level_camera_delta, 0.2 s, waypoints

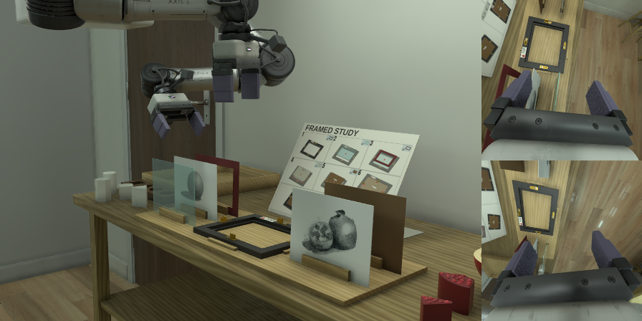R -6 42 1068, 3 100 1, -49 2 -87, 94. L -145 138 1325, 47 68 -57, -77 0 -64, 94. Base. Camera 1140, 0 16 99, 100 0 0

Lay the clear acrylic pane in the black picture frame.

R500500500 L500506500500500500460 B500500500
